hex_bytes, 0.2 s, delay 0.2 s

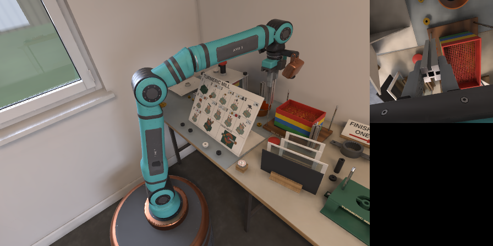R 331 478 852, 0 100 0, 81 0 59, 24. Base. Camera 754, -9 60 79, 99 15 0

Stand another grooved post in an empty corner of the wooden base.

7FB7FF8DF800800800D67800800800
